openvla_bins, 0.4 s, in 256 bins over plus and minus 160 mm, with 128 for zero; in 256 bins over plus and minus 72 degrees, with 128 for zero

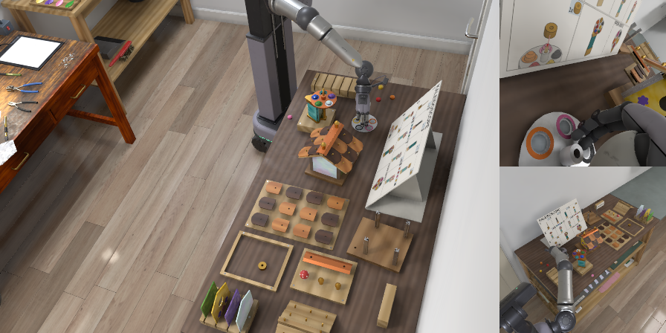R 455 -184 2030, 13 63 77, -18 78 -60, 28, tips 12 20 105, 19 60 105, 5 60 106, -8 34 55. Base. Camera 1527, -13 -63 -77

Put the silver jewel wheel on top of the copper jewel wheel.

128 128 128 128 128 128 55 129 133 128 128 124 128 128 123 128 128 128 128 128 128 128
